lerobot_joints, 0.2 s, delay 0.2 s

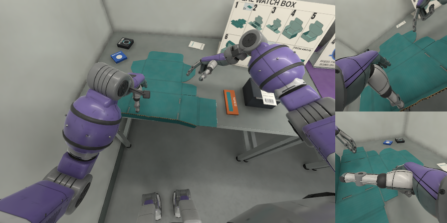R joints 51 38 -30 75 82 -75 -13, 501 -190 934, -35 35 -87, 82 56 -11, 59, tips 108 1 78, 29 110 121, 5 40 64, -10 37 59. L joints 29 12 -27 122 8 -94 20, 427 63 955, 0 0 -100, -97 24 0, 96, tips 15 12 123, 21 -104 125, 4 -107 125, -13 -107 121. Torso joints 511. Base. Head -6 60. Camera 102 -7 1389, 50 -5 -87, -10 -99 0
{"right_j1.pos": 51.5, "right_j2.pos": 37.7, "right_j3.pos": -30.1, "right_j4.pos": 74.9, "right_j5.pos": 81.5, "right_j6.pos": -74.7, "right_j7.pos": -12.7, "right_grip.pos": 62, "right_thumb_x.pos": 108.1, "right_thumb_y.pos": 0.6, "right_thumb_z.pos": 78.1, "right_index_x.pos": 28.8, "right_index_y.pos": 109.8, "right_index_z.pos": 121.4, "right_middle_x.pos": 5.2, "right_middle_y.pos": 39.7, "right_middle_z.pos": 64.1, "right_ring_x.pos": -9.7, "right_ring_y.pos": 37.3, "right_ring_z.pos": 59.1, "left_j1.pos": 29.0, "left_j2.pos": 12.3, "left_j3.pos": -27.2, "left_j4.pos": 122.3, "left_j5.pos": 7.9, "left_j6.pos": -93.9, "left_j7.pos": 19.6, "left_grip.pos": 100, "left_thumb_x.pos": 15.2, "left_thumb_y.pos": 11.9, "left_thumb_z.pos": 122.9, "left_index_x.pos": 20.5, "left_index_y.pos": -104.0, "left_index_z.pos": 124.8, "left_middle_x.pos": 4.1, "left_middle_y.pos": -106.6, "left_middle_z.pos": 125.4, "left_ring_x.pos": -12.5, "left_ring_y.pos": -107.0, "left_ring_z.pos": 121.4, "t1.pos": 510.7, "forward.pos": 0.0, "left.pos": 0.0, "turn_left.pos": 0.0, "pan.pos": -5.8, "tilt.pos": 60.2}

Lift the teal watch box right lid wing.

{"right_j1.pos": 51.4, "right_j2.pos": 37.7, "right_j3.pos": -30.1, "right_j4.pos": 75.0, "right_j5.pos": 81.5, "right_j6.pos": -74.7, "right_j7.pos": -12.6, "right_grip.pos": 53, "right_thumb_x.pos": 118.0, "right_thumb_y.pos": 9.5, "right_thumb_z.pos": 59.4, "right_index_x.pos": 28.8, "right_index_y.pos": 110.5, "right_index_z.pos": 121.0, "right_middle_x.pos": 5.2, "right_middle_y.pos": 39.7, "right_middle_z.pos": 64.0, "right_ring_x.pos": -9.7, "right_ring_y.pos": 37.3, "right_ring_z.pos": 59.0, "left_j1.pos": 29.9, "left_j2.pos": 12.9, "left_j3.pos": -30.6, "left_j4.pos": 114.8, "left_j5.pos": 7.1, "left_j6.pos": -86.4, "left_j7.pos": 22.0, "left_grip.pos": 100, "left_thumb_x.pos": 15.6, "left_thumb_y.pos": 11.5, "left_thumb_z.pos": 123.6, "left_index_x.pos": 20.6, "left_index_y.pos": -105.5, "left_index_z.pos": 124.6, "left_middle_x.pos": 4.1, "left_middle_y.pos": -106.9, "left_middle_z.pos": 125.5, "left_ring_x.pos": -12.3, "left_ring_y.pos": -107.3, "left_ring_z.pos": 121.2, "t1.pos": 510.6, "forward.pos": 0.0, "left.pos": 0.0, "turn_left.pos": 0.0, "pan.pos": -5.8, "tilt.pos": 60.2}
